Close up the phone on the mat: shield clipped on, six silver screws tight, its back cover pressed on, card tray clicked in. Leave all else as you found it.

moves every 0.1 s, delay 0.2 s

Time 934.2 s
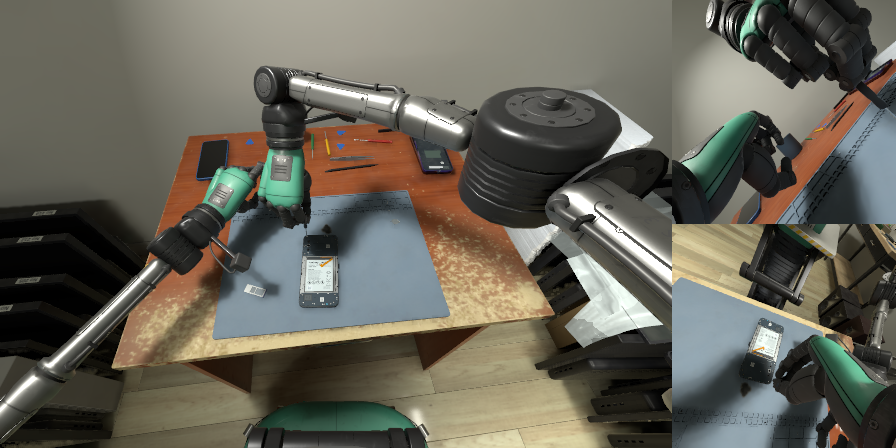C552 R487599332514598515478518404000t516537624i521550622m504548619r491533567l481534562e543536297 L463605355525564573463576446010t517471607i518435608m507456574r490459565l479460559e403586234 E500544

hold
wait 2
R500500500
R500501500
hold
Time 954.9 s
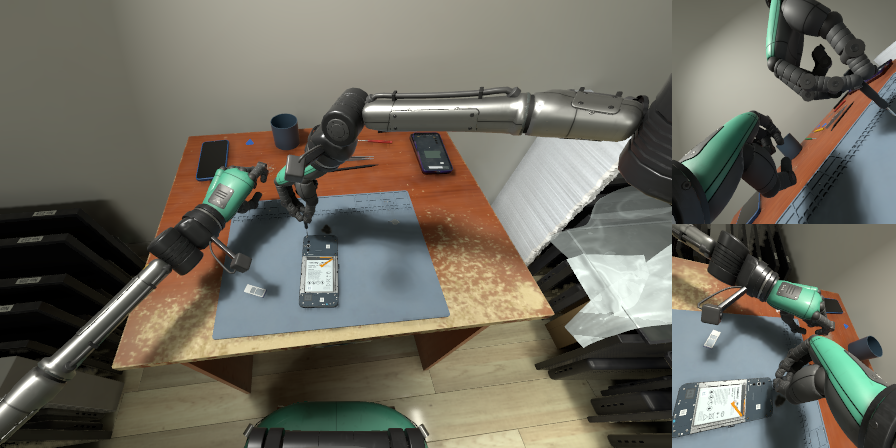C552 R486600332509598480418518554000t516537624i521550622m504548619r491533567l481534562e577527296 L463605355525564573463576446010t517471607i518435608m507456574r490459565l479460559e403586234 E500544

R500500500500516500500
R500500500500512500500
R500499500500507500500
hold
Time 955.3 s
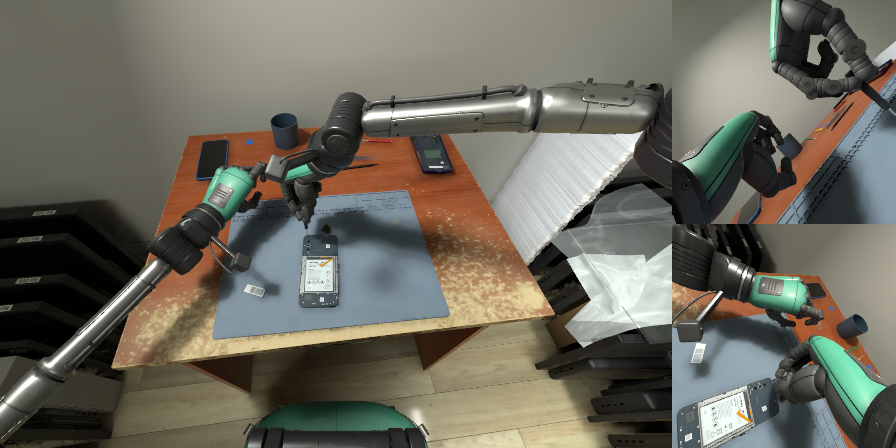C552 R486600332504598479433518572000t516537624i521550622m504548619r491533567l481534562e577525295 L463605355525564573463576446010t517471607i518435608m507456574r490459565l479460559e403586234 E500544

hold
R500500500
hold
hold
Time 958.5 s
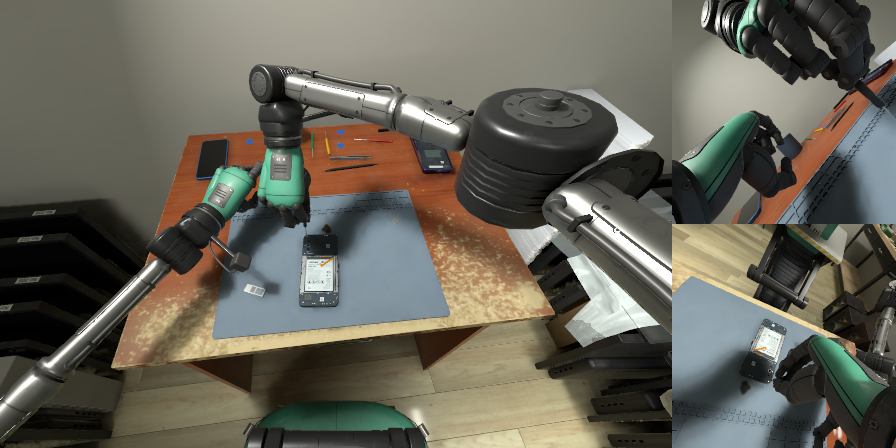C552 R487598332513598515486517403000t516537624i521550622m504548619r491533567l481534562e542536296 L463605355525564573463576446010t517471607i518435608m507456574r490459565l479460559e403586234 E500544

hold
hold
hold
R500500499500502500500
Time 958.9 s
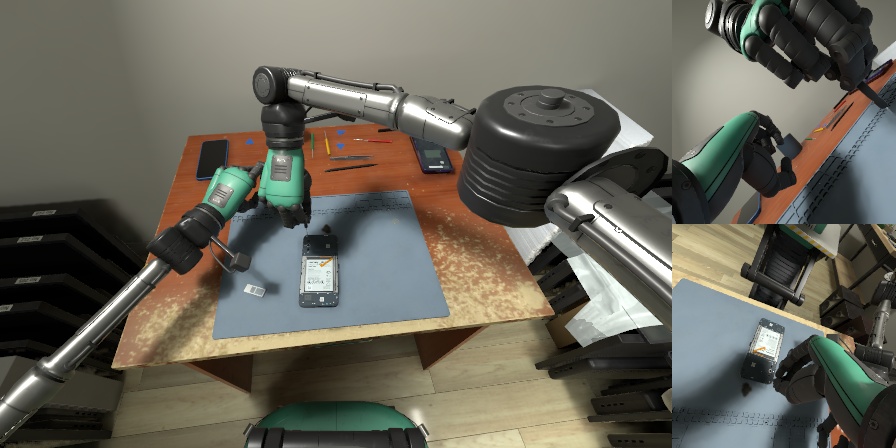C552 R487599332515598515481517403000t516537624i521550622m504548619r491533567l481534562e542535297 L463605355525564573463576446010t517471607i518435608m507456574r490459565l479460559e403586234 E500544

R500500499500504500500
hold
hold
R499500500500502500500
R499500500500504500500
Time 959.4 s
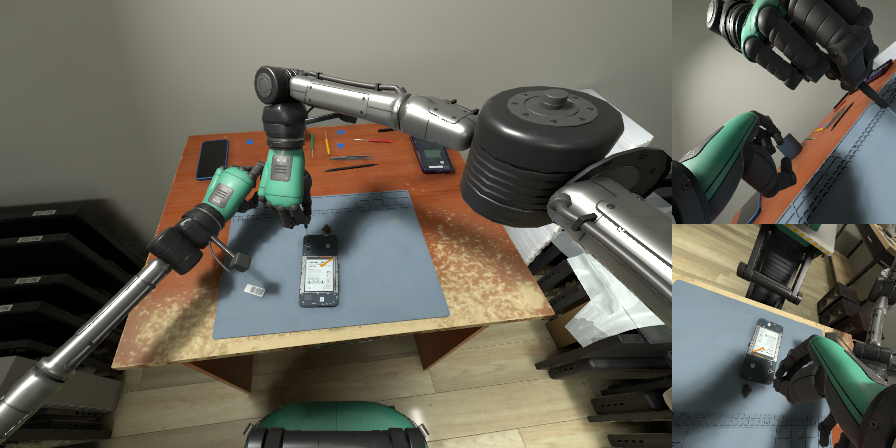C552 R487599332515598514477517404000t516537624i521550622m504548619r491533567l481534562e543535297 L463605355525564573463576446010t517471607i518435608m507456574r490459565l479460559e403586234 E500544

hold
hold
R500499500501502500500
R500499500501504500500
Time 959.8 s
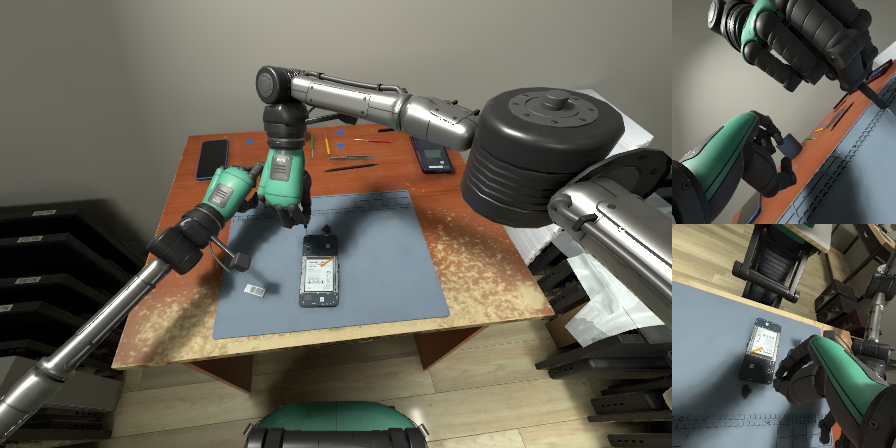C552 R487599332516598513474517405000t516537624i521550622m504548619r491533567l481534562e543536297 L463605355525564573463576446010t517471607i518435608m507456574r490459565l479460559e403586234 E500544

hold
hold
hold
R500500500500502500500
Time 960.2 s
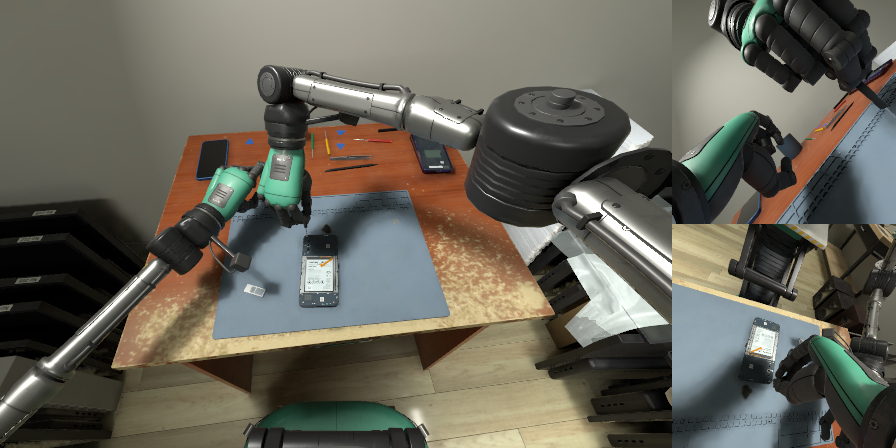C552 R487599332516598514471518406000t516537624i521550622m504548619r491533567l481534562e544536297 L463605355525564573463576446010t517471607i518435608m507456574r490459565l479460559e403586234 E500544

R500500500500504500500
hold
hold
R500500500500502500500
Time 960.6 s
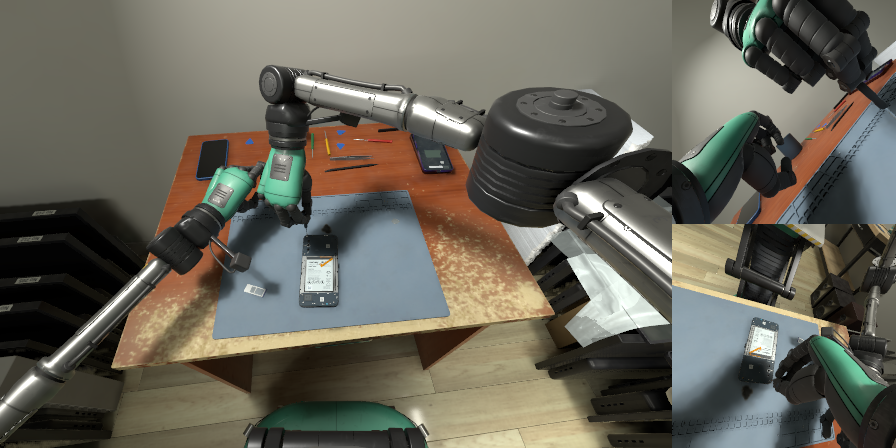C552 R487599332517598513467518407000t516537624i521550622m504548619r491533567l481534562e545536297 L463605355525564573463576446010t517471607i518435608m507456574r490459565l479460559e403586234 E500544

R500500500500504500500
hold
R500499499
hold
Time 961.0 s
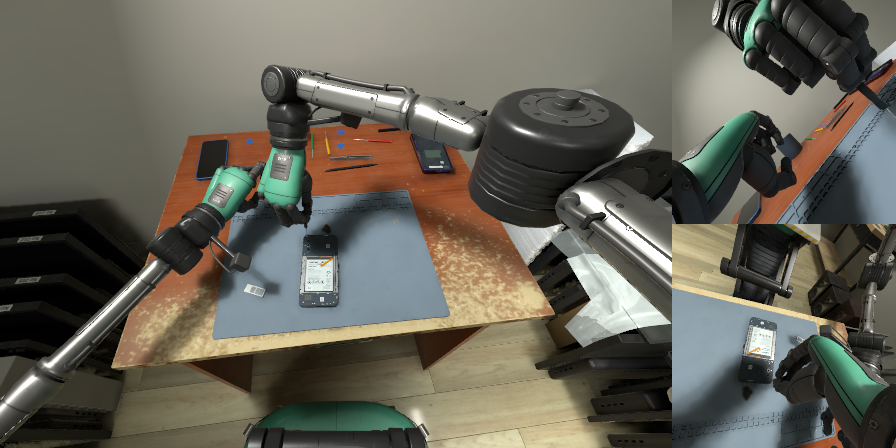C552 R487599332517598513464518408000t516537624i521550622m504548619r491533567l481534562e546536297 L463605355525564573463576446010t517471607i518435608m507456574r490459565l479460559e403586234 E500544

hold
hold
hold
R500501500
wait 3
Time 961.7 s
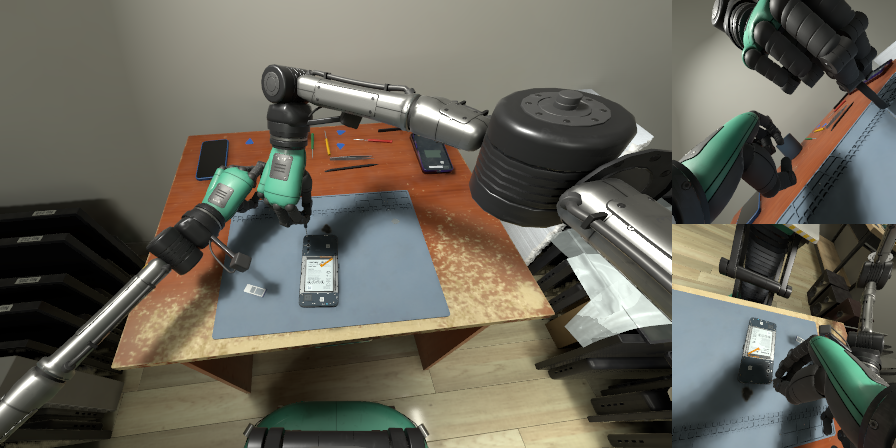C552 R487599332517598513464518408000t516537624i521550622m504548619r491533567l481534562e546536297 L463605355525564573463576446010t517471607i518435608m507456574r490459565l479460559e403586234 E500544

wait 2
R501501500
hold
R500501500500504500500
R499500500499508500500
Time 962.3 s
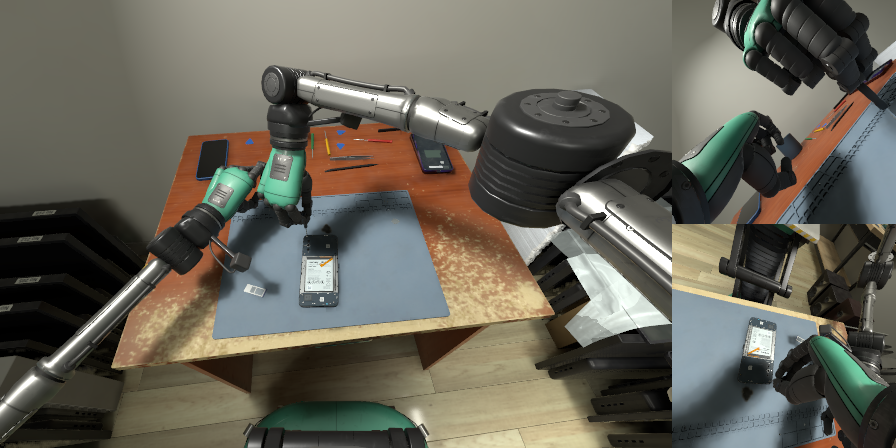C552 R487599332517598513464518409000t516537624i521550622m504548619r491533567l481534562e546536297 L463605355525564573463576446010t517471607i518435608m507456574r490459565l479460559e403586234 E500544

R499500500499512500500
R500501500500514500500
R500501500500515500500
R500500501500515500500e513498500
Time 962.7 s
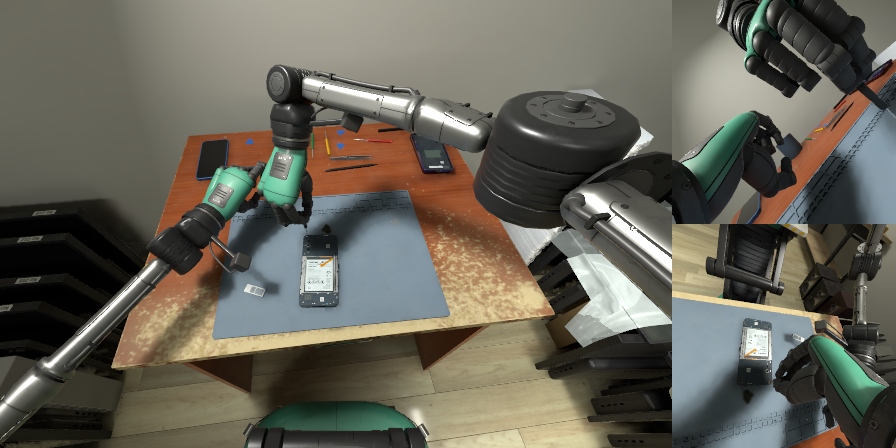C552 R487599331519598509451518414000t516537624i521550622m504548619r491533567l481534562e548537297 L463605355525564573463576446010t517471607i518435608m507456574r490459565l479460559e403586234 E500544

R499500501500516500500
R500500501500516500500
R500500500500516500500
R500500500500515500500
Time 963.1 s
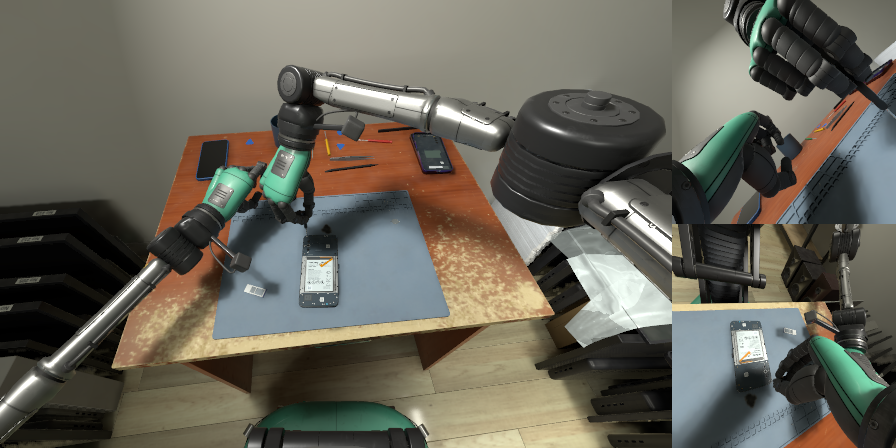C552 R487599332521598505434518427000t516537624i521550622m504548619r491533567l481534562e553537298 L463605356525564573463576446010t517471607i518435608m507456574r490459565l479460559e403586234 E500544

R499500500500515500500
R499500501500516500500
R500500501500516500500e514497500
R500500501500515501500
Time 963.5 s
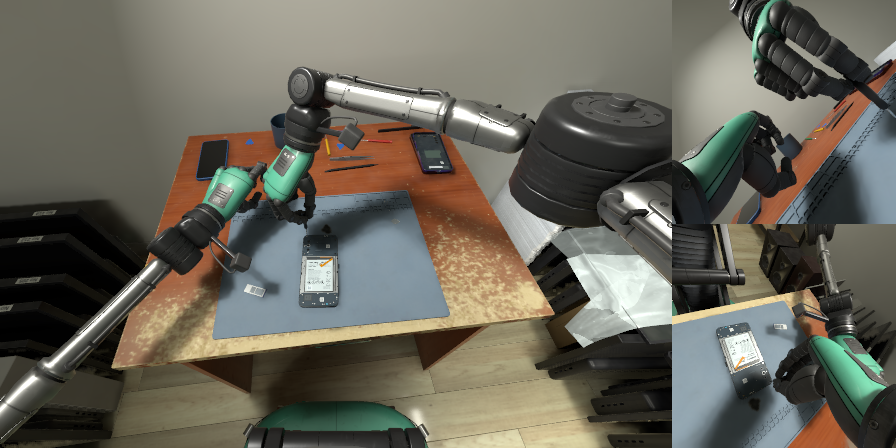C552 R486599331522598501420518443000t516537624i521550622m504548619r491533567l481534562e558537298 L463605355525564573463576446010t517471607i518435608m507456574r490459565l479460559e403586234 E500544

R500500500500513501500
R500500500500510500500
R500500500500506500500
R500500500
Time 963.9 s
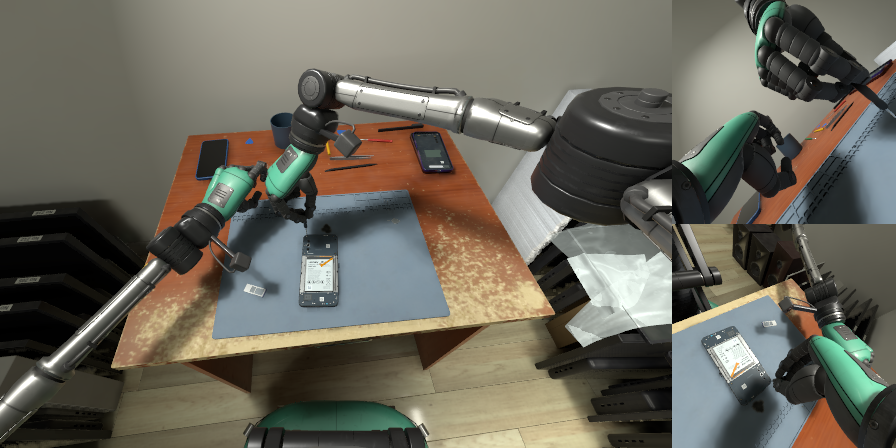C553 R486599331521598497411518459000t516537624i521550622m504548619r491533567l481534562e563536298 L463604355525564573463576446010t517471607i518435608m507456574r490459565l479460559e403586233 E500544

hold
hold
R500500500500504500500
R500500501500508500500
